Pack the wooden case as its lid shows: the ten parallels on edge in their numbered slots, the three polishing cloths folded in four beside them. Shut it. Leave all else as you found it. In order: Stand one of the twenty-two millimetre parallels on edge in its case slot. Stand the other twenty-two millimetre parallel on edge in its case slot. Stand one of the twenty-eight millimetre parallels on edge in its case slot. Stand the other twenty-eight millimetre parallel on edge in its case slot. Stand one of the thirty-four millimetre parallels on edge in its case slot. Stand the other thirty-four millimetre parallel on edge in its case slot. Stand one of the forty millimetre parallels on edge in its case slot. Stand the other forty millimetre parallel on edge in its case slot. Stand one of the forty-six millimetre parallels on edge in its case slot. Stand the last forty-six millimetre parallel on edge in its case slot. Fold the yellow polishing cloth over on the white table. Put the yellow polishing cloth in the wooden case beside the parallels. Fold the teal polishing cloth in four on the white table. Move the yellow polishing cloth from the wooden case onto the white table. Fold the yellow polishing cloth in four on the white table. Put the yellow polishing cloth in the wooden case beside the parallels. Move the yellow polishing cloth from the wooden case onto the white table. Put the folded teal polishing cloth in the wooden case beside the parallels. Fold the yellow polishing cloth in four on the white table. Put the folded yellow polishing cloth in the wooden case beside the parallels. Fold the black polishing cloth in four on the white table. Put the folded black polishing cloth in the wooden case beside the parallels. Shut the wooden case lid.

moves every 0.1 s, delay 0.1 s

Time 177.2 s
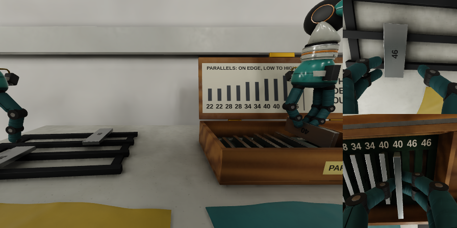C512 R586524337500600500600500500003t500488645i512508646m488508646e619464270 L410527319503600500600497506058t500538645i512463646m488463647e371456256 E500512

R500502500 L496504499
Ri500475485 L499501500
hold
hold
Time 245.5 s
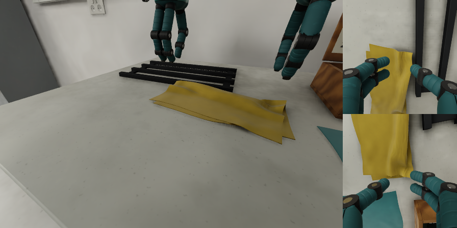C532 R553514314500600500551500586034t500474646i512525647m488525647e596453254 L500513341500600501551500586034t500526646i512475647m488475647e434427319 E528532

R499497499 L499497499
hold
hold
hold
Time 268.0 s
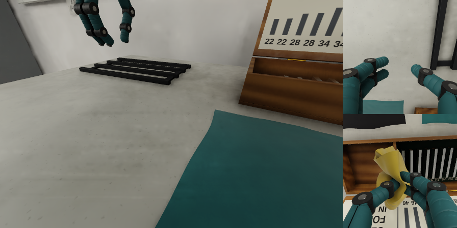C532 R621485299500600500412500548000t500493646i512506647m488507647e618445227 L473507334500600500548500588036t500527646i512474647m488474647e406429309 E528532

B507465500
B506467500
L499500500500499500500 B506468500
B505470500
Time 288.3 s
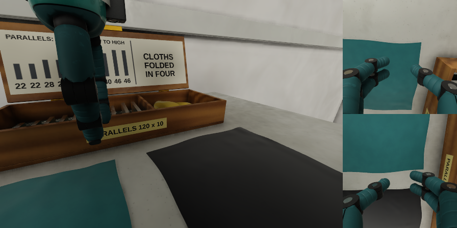C520 R478513286500600500456500590032t500475646i512524647m488524646e545453319 L427513260500600500457500590034t500526646i512475647m488476647e384424208 E475520

R500500500
hold
hold
B499500500
B490500500
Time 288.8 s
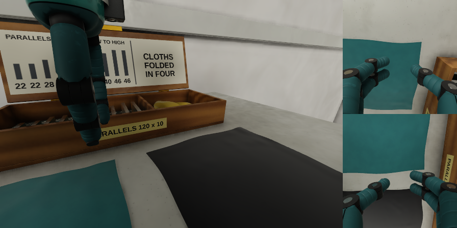C520 R478513286500600500457500590032t500475646i512524647m488524646e545453319 L427513260500600500457500590034t500526646i512476647m488476647e384424208 E475520

B476500500
B464500501
B461500501
B468500500
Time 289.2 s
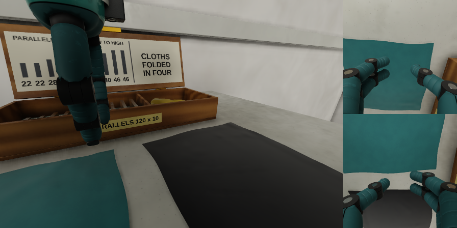C520 R479514287500600500456500590032t500475646i512524647m488524646e544454323 L428514260500600500455500590033t500526646i512476647m488476647e385425210 E475520

B484500500
hold
hold
hold
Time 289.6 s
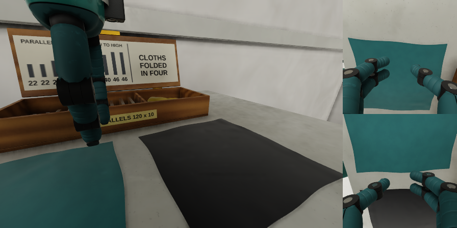C520 R476515287500600500458500591032t500475646i512524647m488524646e543455320 L425515262500600500457500590033t500526646i512476647m488476647e381426210 E475520

hold
hold
hold
hold
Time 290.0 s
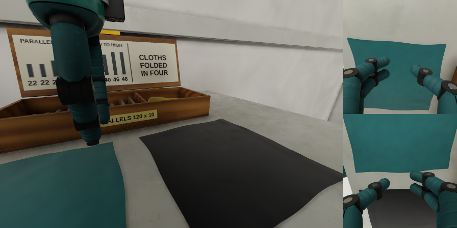C520 R476515287500600500458500591032t500475646i512524647m488524646e543454319 L425515262500600500457500590033t500526646i512476647m488476647e381426210 E475520

E507501
E528506
E560513
E593520
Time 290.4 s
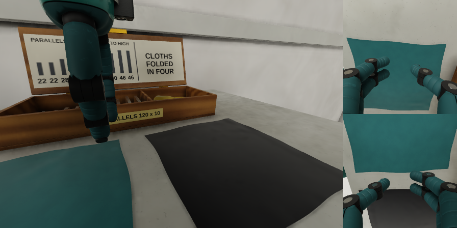C521 R480517289500600500460500592032t500475646i512524647m488524646e548456320 L428517265500600500460500592033t500526646i512476647m488476647e383427215 E479521

E616525
E626527
E618525
E594520
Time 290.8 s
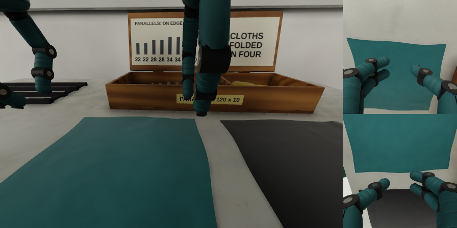C526 R510515286500600500504500600032t500475646i512524647m488524646e584454285 L453515287500600500503500600033t500526646i512476647m488476647e390425261 E507527

E559512
hold
hold
hold
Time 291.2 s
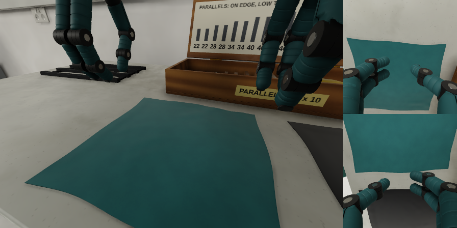C530 R531511282500600500537500593032t500475646i512524647m488524646e601450255 L478511301500600500536500593033t500526646i512476647m488476647e410421297 E522530

hold
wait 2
R500502500 L500502500
R500505500 L500506500
R500513500 L499514499
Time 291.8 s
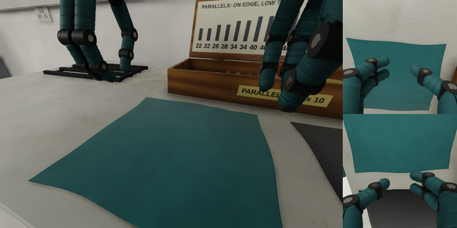C529 R529512285500600500535500593032t500475646i512524647m488524646e599451260 L475512304500600500535500594033t500526646i512476647m488476647e407422299 E522530

R501521501501500500500 L499521498499500501500
R501528501 L498527498
R501530501501500500500 L499530499
R501529501501500499500 L499530498499501500500
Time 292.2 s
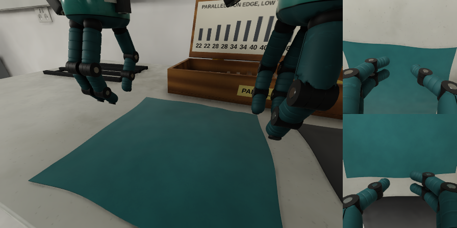C529 R529522285500600501535499594032t500475646i512524647m488524646e599456260 L474522303499600499535502594033t500526646i512476647m488476647e410425302 E522530

R500526501 L498526498e510509508
R500520500501501500500 L499520499
R500514500 L500514499500500500500
R500509500 L500509500
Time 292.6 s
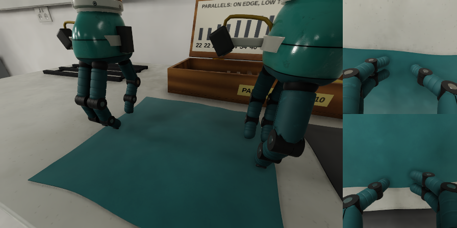C529 R529531286501600502536498593032t500475646i512524647m488524646e599462261 L474531302499600497536503593033t500526646i512476647m488476647e414429306 E522530

R500507500 L500507500
R500505500 L500505500
hold
hold
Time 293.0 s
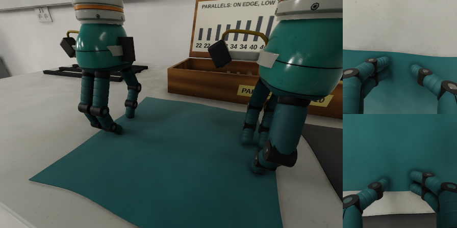C529 R529534286501600502536498593032t500475645i512524647m488524646e598464261 L474534302499600498536502593033t500526645i512476647m488476647e415430307 E522530

Rt500505500i500495500m500496500 Lt500495500i500505500m500506500
hold
Ri500495500m500496500 Li500505500
Rt500505500i500495500m500496500 Lt500495500i500505500m500506500
Rt500505500i500495500m500496500 Li500505500m500505500
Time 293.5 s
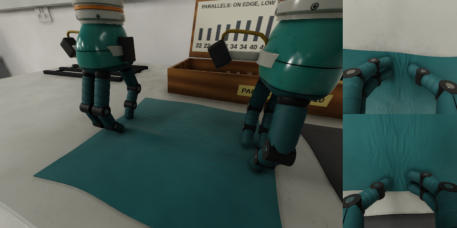C529 R529534286501600502536498593025t500479645i512520647m488521646e598464261 L474534302499600498536502593024t500522645i512480647m488480647e415431308 E522530

Rt500505500i500495500m500496500 Lt500496500i500505500m500505500
Rt500505500i500495500m500496500 Lt500496500i500505500m500505500
Rt500505500i500495500m500496501 Lt500496500i500504500m500505500
Rt500505500i500495500m500496501 Lt500496500i500504500m500505500
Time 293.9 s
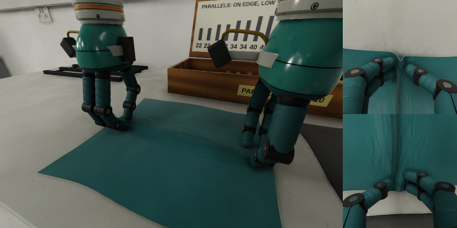C529 R529534286501600502536498593015t500483645i512515647m488517646e598464261 L474534302499600498536503593015t500517645i512485646m488486647e415431308 E522530

Rt500505500i500495500m500496500 Lt500496500i500504500m500505500
Rt500505500i500494500m500495500 Lt500496500i500504500m500505500
Rt500505500i500494500m500495500 Lt500496501i500504501m500505500
Rt500505500i500494500m500496500 Lt500496501i500503501m500505500
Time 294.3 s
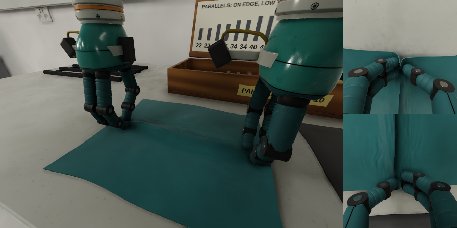C529 R529534286501600502536497593005t500489646i512510647m488512646e598464261 L474534302499600498536503593005t500513645i512490646m488491647e415431308 E522530

Rt500505500i500494500m500496500 Lt500496500i500504500m500505500
Rt500506499i500494499m500495500 L499503500t500494500i500505500m500506500
Rt500504499i500494499 Lt500499499i500506500m500507499
Rt500502499i500497499m500494499 Lm500502499
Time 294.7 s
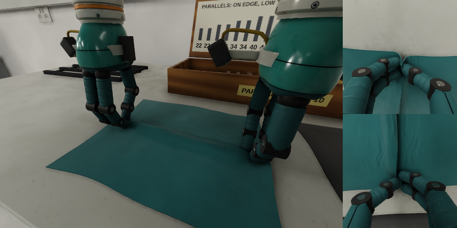C529 R529534286501600503536497593000t500492647i512506648m488509647e598464261 L474533302500600498536502593000t500510647i512493647m488494648e415430308 E522530

Rt500505498i500496498m500497499 Lt500496498i500502499m500504498
Rt500508497i500493497m500495498 Lt500491497i500503498m500506497
Rt500511495i500491496m500493497 Lt500488496i500505497m500508497
Rt500511495 Li500506497
Rm500493497
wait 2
Rt500515493i500489495m500490496 L499502501t500486494i500510496m500512495
R501500500t500519490i500485493m500486494 L499501501t500481491i500514494m500516493
R501497500 L499497500i500514493m500516492
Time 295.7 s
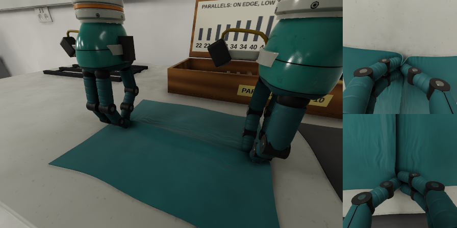C529 R529534286501600502536497593000t500493646i512504647m488507647e598464261 L474533302500600497536503593000t500509646i512494647m488495648e415430307 E522530

R501492500m500487494 L499493500t500482491
R501488499 L499489500
R500486499e500488499 L499485499
R500484499 L499483498
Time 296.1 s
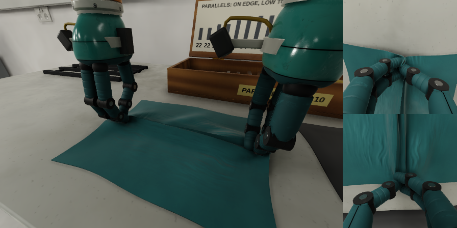C529 R529530286501600502536498593000t500496645i512498645m488506647e599462261 L474530302499600497536503593000t500508645i512496646m488497647e414429306 E522530

R499481497m500487494 L499481497
R499480495 L498479496
R498477495499499500500 L498477495
R498477494 L497477494501500500500
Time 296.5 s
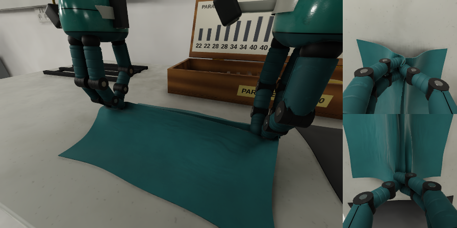C530 R532522281501600502538498592000t500496645i512498645m488506647e602457255 L477522299499600498538502592000t500508645i512496646m488497647e414425302 E522530

R498477494 L497477494e491489489
R498477494 L498476494
R498476494499500500500 L498476493500500500500
R498476494 L497476494
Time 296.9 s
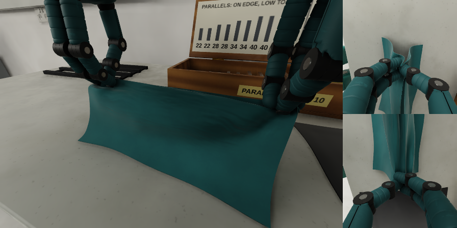C529 R528512282500600502535498594000t500496645i512498645m488506647e599451260 L473512299499600499536501593000t500508645i512496646m488497647e406421298 E522530

R498478494 L497477494
R499481495499500500500 L498480495500500500500
R499484496 L498484496
R499489498 L499489497
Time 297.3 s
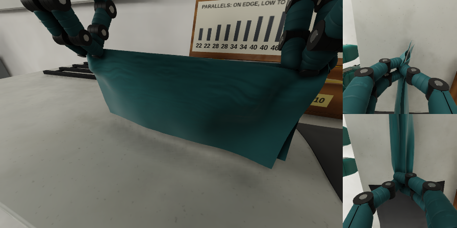C529 R527502279500600501535499594000t500496645i512498645m488506647e598446259 L472502296500600500536500593000t500508645i512496646m488497647e402419294 E522530

R500495499 L499494499
hold
L500500500
R500500500
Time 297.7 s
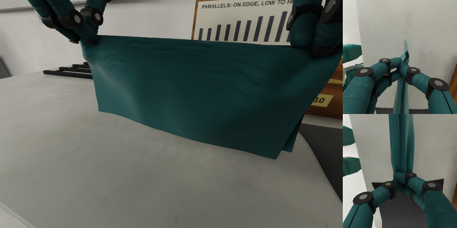C529 R527499279500600500535500593000t500496645i512498645m488506647e598444258 L471499295500600500536501593000t500508645i512496646m488497647e400419293 E522530

hold
hold
hold
hold
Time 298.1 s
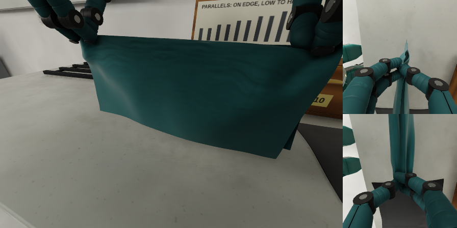C529 R527499279500600500535500593000t500496645i512498645m488506647e598444258 L471499295500600499536501593000t500508645i512496646m488497647e400419293 E522530

hold
R501501501 L500501501
R501502502 L501502502
R503504505 L502505506
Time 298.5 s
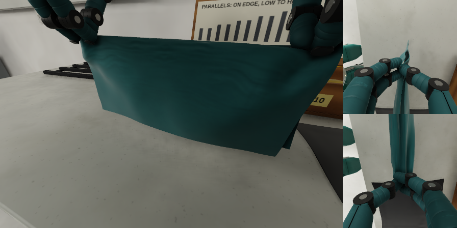C529 R527499279500600500535500594000t500496645i512498645m488506647e598444258 L471499295500600499536501593000t500508645i512496646m488497647e400419293 E522530

R504507509 L503507510e506499503
R505510513e501504500 L505510513
R506512515 L506512515501500500500
R506513515 L506514516
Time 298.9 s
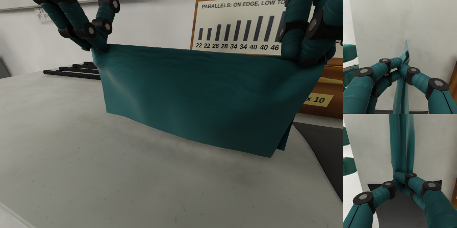C529 R528502283500600500535500593000t500496645i512498645m488506647e598446259 L473502299500600499536501593000t500508645i512496646m488497647e403418295 E522530

R506515515 L505515515
R506514515 L506515515
R506514514 L506515515
R506515515 L505514514
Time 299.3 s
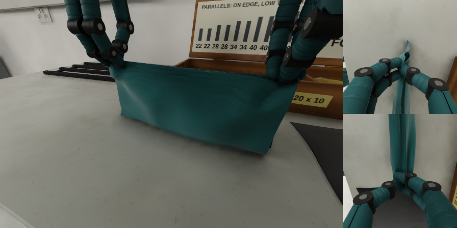C530 R534508286500600500538500593000t500496645i512498645m488506647e601450254 L479508304500600500538500592000t500508645i512496646m488497647e411420298 E522530

R505515515 L505514515
R505515515 L506515515
R506515515 L506515515
R506514515 L505515515
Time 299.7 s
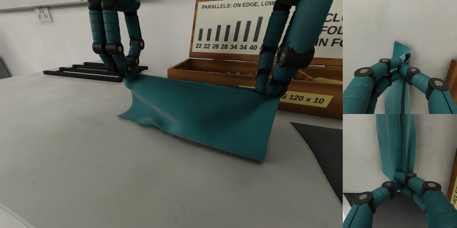C530 R537515292500600500538500593000t500496645i512498645m488506647e601454255 L482515310500600500538500592000t500508645i512496646m488497647e416423302 E522530

R506514514 L505515515
R506515514 L506515514
R506515514500501501500 L506515514
R506515515 L506515515
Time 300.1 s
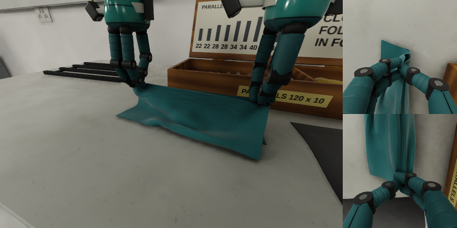C530 R539521298500600500538500593000t500496645i512498645m488506647e600458256 L484521316500600499538501592000t500508645i512496646m488497647e420427305 E522530

R505515515 L506514515e513505506
R505514515 L505514514e512505506
R506513514e496504503 L505513514
R505511513 L505511513
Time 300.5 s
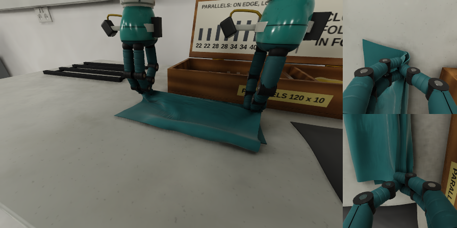C529 R538528309500600499536501593000t500496645i512498645m488506647e596462262 L483528325500600500536501593000t500508645i512496646m488498647e422430309 E522530

R504507511 L505507511
R503506507 L503506507
R502502504 L502502504
hold
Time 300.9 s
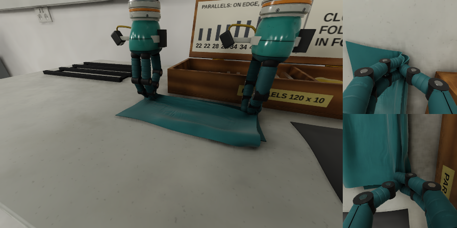C529 R540532313500600499536501593000t500496645i512498645m488506647e594464263 L485532330500600500536500593000t500508645i512496646m488498647e425433311 E522530

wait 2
Rt500513493i500494497m500489495 Lt500485492i500511495m500511494
R500500500t500502497i500504499m500498497 Lt500495496i500502497m500501497
Rt500490500i500515501m500507499 Lt500506500i500491500m500490500
Rt500486501i500518502m500511500 Lt500511500i500488500m500486500
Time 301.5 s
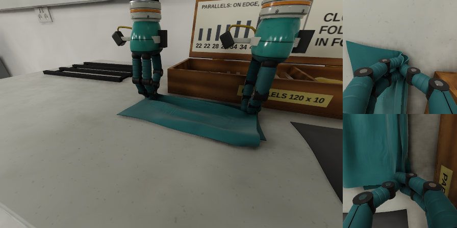C530 R544532310500600500538500592000t500496644i512500644m488507646e597464258 L489532328500600500538500592000t500508645i512495646m488496646e429433310 E522530

Rt500484502m500511501 Lt500512501i500487501m500486501
Rt500491501m500507501 Lt500507501i500493501m500491501
Rt500497500m500502500 Lm500497500
Rt500501500
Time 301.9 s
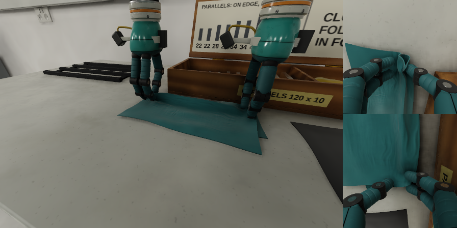C529 R540532314500600500536500593019t500481645i512516647m488518646e594464264 L485532330500600500536500593019t500519646i512483647m488483647e425433311 E522530

Rt500501500
Lt500499500
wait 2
R500499500
R500498500t500499500i500502500m500501500 L500498500t500502500i500499500m500499500
R500495500 L500495500
R500492500t500497500i500503500m500503500 L500493500t500503500i500497500m500497500
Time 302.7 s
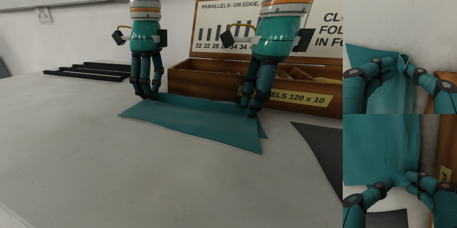C529 R540531314500600500536500593019t500481645i512517647m488518646e594464263 L485531330500600500536500593019t500519646i512482647m488483646e425433311 E522530

R500490500i500503500 L500491500i500498500
R500489499t500497500i500504500m500503500 L499488499t500503500i500497500m500496500
R499487496 L498486497
R497485492t500497500i500503500m500503500 L497486495t500503500i500497500m500497500
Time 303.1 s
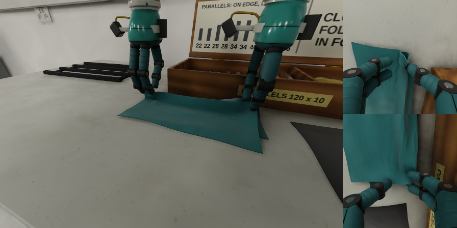C529 R540527313500600500536500593025t500478645i512521647m488520646e594462263 L485527330500600500536500593025t500522646i512480647m488480646e424431310 E522530

R495483489 L496484492
R495482486t500497500i500503500m500503500 L495482490t500503500i500497500m500497500
R495482485 L494481488
R494483485t500497500i500503500m500503500 L493481487t500503500i500497500m500497500
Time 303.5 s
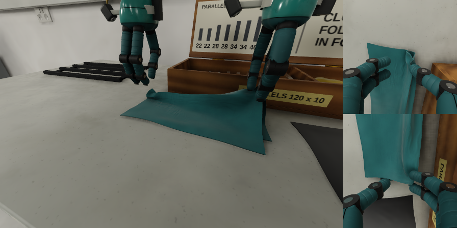C530 R542519304500600500538500592031t500475645i512523647m488523646e599458257 L487519324500600500538500592031t500525646i512477647m488477646e424427307 E522530

R494484486 L494483489
R496486488 L495486492
R497491492 L497491495
R498496497 L498496497
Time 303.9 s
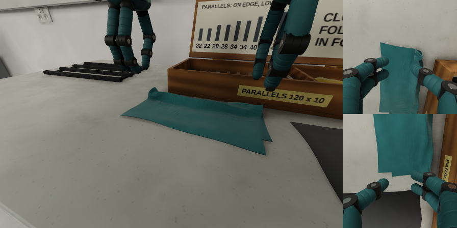C530 R540512299500600500539500592035t500473645i512526647m488526646e600454256 L485512320500600500538500592035t500527646i512475647m488474646e419424304 E522530

R499499499
hold
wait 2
R500500500500498500500 L499500500
R500500500500497500500
